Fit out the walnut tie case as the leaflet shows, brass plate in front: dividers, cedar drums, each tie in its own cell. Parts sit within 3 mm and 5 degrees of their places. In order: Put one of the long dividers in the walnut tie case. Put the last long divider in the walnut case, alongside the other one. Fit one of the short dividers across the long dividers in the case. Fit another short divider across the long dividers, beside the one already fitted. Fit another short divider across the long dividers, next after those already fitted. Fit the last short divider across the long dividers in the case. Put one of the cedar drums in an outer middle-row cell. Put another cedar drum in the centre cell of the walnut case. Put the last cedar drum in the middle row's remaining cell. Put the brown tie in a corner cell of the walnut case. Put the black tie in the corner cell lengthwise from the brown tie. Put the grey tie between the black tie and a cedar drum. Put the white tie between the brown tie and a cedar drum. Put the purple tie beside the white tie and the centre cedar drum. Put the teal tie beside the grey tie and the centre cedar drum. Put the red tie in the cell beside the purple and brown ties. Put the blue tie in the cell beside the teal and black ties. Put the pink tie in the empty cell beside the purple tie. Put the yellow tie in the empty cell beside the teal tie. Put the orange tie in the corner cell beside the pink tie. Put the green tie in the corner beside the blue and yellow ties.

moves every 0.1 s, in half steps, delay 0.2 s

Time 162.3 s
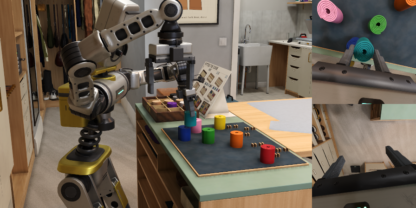C514 R512555508500600500591500542110e448534513 L540616666517598504528500404049e512580734

L481500612500484500500
L481500612500486500500
L481500612501486501500
L481500612501484501500
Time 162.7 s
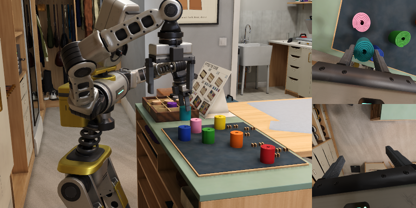C514 R512555508500600500591500542110e448534513 L536616690516598506538499408049e489580749

L481500612500484500500
L481500612500486500500e402498515
L481500612503486500500e418502505
L484500612501484499500
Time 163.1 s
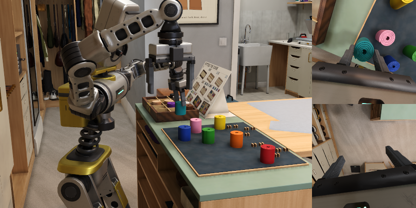C514 R512555508500600500591500542110e448534513 L532616714515599507548499412049e466578754

L484500612500484500500
L481500612501486501500
L481498612503486500500e459504496
L481500612501484499500
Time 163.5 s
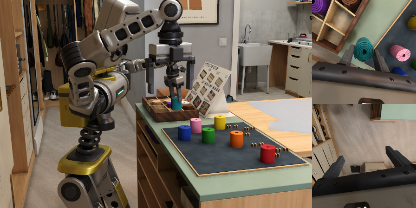C514 R512555508500600500591500542110e448534513 L528616738514599509557499418049e452578753

L481500612500484500500
L481500612500484500500
L484498612501486499500
L483498613503486500500e504502501
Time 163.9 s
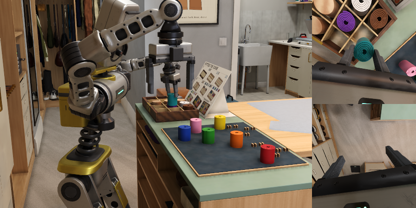C514 R512555508500600500591500542110e448534513 L524616762513599511566499425049e446578752

L481500612501484501500
L483500610500484500500
L486500610501486499500
L484498612503486500500
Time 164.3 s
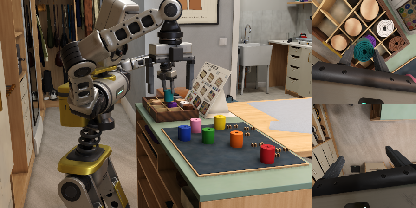C514 R512555508500600500591500542110e448533513 L520616786511599512574500433049e449577753

L485498607503486500500e558502506
L490502584503488500500
L494506558503492500500
L498502530501496501500
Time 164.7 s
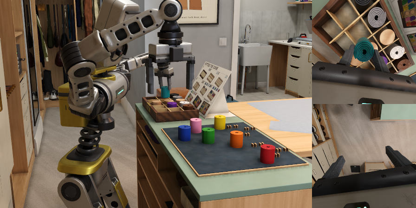C514 R512555508500600500591500542110e448534513 L516616809510599513581499441049e459577754

L502500510
hold
hold
hold
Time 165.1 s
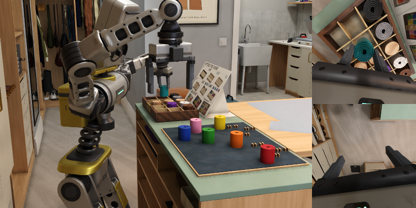C514 R512555508500600500591500542110e448534513 L515617814509599514582500443049e463577754

hold
L507520501
L513544501
L511562499
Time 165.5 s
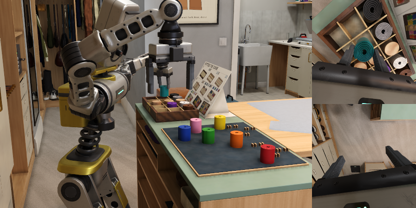C514 R512555508500600500591500542110e448534513 L516619814509599514582500443049e463577754

L504568498
L500558500
L499540501
L500520500
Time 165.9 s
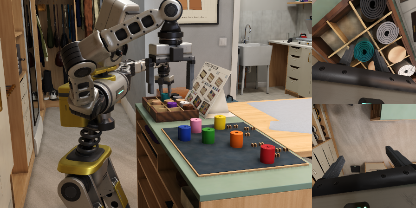C514 R512555508500600500591500542110e448534513 L518632814509599514582500443049e463578754

L500508500501500499518
hold
hold
hold
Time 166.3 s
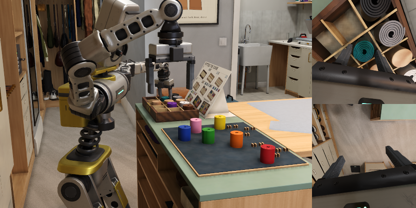C514 R512555508500600500591500542110e448534513 L517635814510598515582500443067e462579754

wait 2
L500474500
L504450493500500500503
L516450461500506500500e479500500
L532466427501514499500
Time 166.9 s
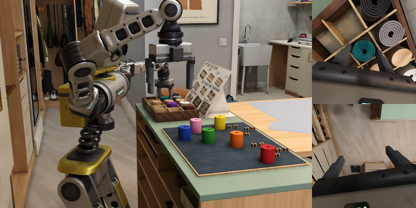C514 R512555508500600500591500542110e448534513 L518631814510598514582500443067e462578754

L544482408504518496500
L546494399505518497500
L547500395503520497500
L547502395503520497500e494504500
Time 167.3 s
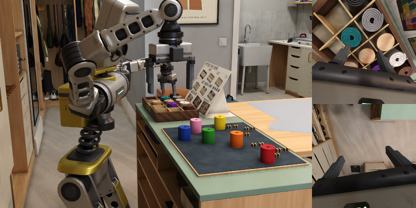C514 R512555508500600500591500542110e448534513 L525625799514598516576500435070e454577754

L549502396503520497500e500506500
L549502396502520494500e507504501
L547500395502520494500e517504502
L547500395501520496500
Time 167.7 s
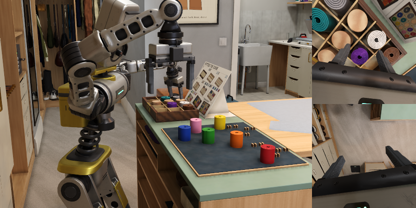C514 R512555508500600500591500542110e448534513 L535625777518597517566501425070e454578754

L547500395501520496500
L547502398501520496500
L547500398502520494500
L546500397502520494500
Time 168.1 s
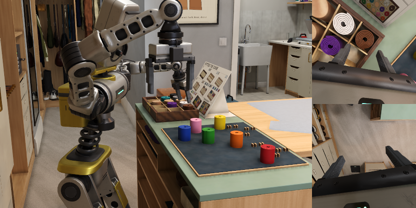C514 R512555508500600500591500542110e448534513 L545625755524596516554500416070e461578754

L546500397501520496500
L549500396501520496500
L549500396502518494500
L546500397502518494500
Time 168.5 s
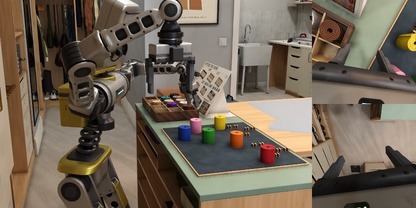C514 R512555508500600500591500542110e448534513 L555624733530595513541500409070e474579753

L546498397502520494500
L547498395500520494500
L547500395500520494500
L547500398501520493500e578502460
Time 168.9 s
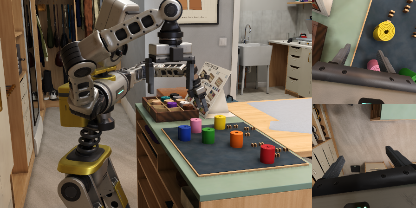C514 R512555508500600500591500542110e448534513 L565624710535593511528500404070e491581748

L547500398501520493500e576498453
L547498395501520493500
L546500397500520494500
L546498397500518494500
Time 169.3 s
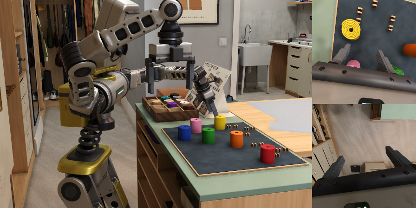C514 R512555508500600500591500542110e448534513 L575624688541591506514500401070e507582738

L547498395500518494500
L547498395501520493500
L544500395498520493500
L546500397498520493500
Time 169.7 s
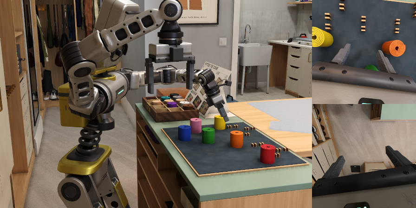C514 R512555508500600500591500542110e448534513 L585624666544590500500500400070e522584723

L547498395498520493500e543498418
L547498395498520493500e539496414
L546498394498520493500e531498413
L546498397498520493500e526498411
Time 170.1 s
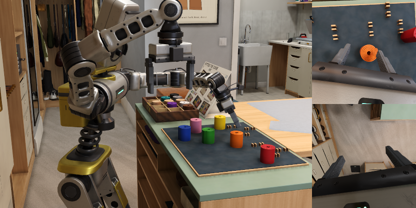C514 R512555508500600500591500542110e448533513 L595624643548588492485499401070e531584706

L546498397498520493500
L547498395498518493500
L546498394498518493500
L543498400497518492500
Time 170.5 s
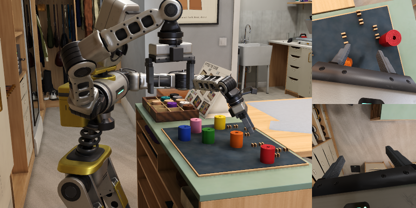C514 R512555508500600500591500542110e448534513 L605624621549586485471500404070e535583684

L536502420498516493500
L526504446498512496500
L515502474
hold
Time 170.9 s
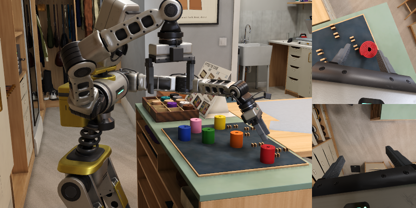C514 R512555508500600500591500542110e448534513 L613624601550584478460500408070e534583663

hold
hold
L491522498499500499500
L486544495499500499497
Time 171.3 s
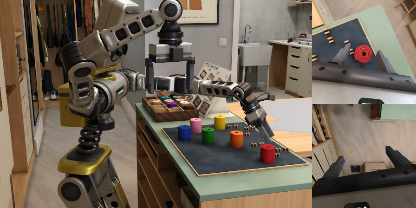C514 R512555508500600500591500542110e448534513 L614624599550583477458500409070e533583662

L489550498
L496540499500502500497
L500524500
L501508501500500500497
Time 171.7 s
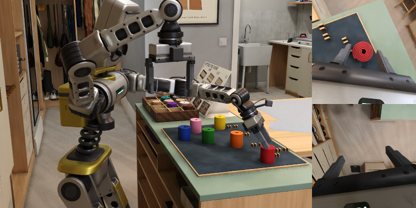C514 R512555508500600500591500542110e448534513 L612632599551583476458499409064e534588664

hold
L497500500500500500497
hold
L500502500500500500497
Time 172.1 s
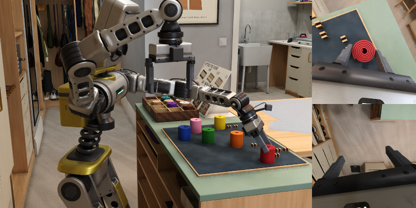C514 R512555508500600500591500542110e448534513 L612634599551583476458499409058e534588664

hold
L500496500
L500474500500500500497
L500446503
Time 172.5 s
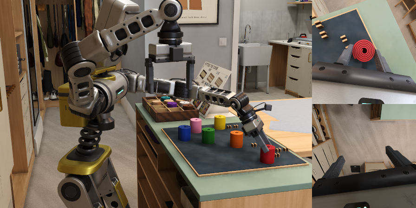C514 R512555508500600500591500542110e448534513 L612634599551583476458499409056e534588664

L493422517500496500500
L481414537500490500497
L469434566500484500500
L457464588500478500500
